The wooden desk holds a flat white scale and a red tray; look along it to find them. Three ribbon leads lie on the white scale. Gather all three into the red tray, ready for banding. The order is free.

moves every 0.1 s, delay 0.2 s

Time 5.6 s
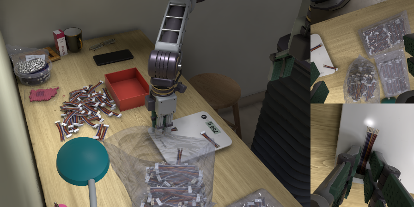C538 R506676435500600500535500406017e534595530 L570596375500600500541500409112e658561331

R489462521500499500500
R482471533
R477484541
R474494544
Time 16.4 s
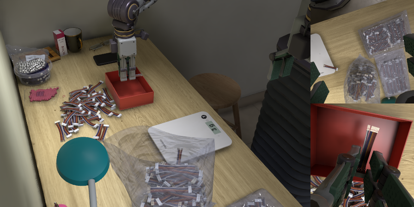C538 R474662489500600499533499406017e541589564 L570596375500600500541500409112e658561331

R499502501
R501498500500499500500
hold
hold
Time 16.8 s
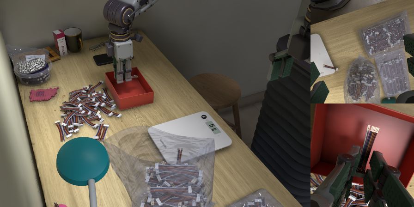C538 R472665490500600500538500408017e541590563 L570596375500600500541500409112e658561331

hold
hold
R502498500
R503498499
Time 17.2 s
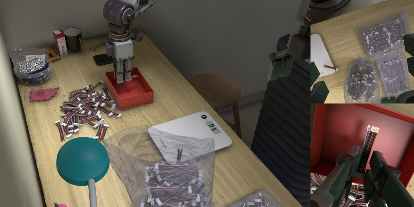C538 R472665490500600500539500408017e541590563 L570596375500600500541500409112e658561331

hold
hold
R501498500
hold
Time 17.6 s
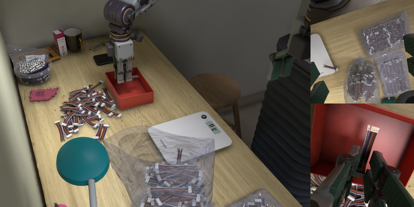C538 R473665490500600500538500408017e541590563 L570596375500600500541500409112e658561331

R501504500
R501516500
R501525500
R501528501
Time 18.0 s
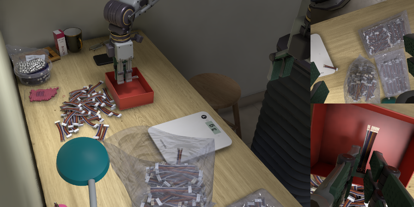C538 R473668490500600500539500408017e540591562 L570596375500600500541500409112e658561331

R501524501
R501518500
R501510500500500501510
R501503500500500501508
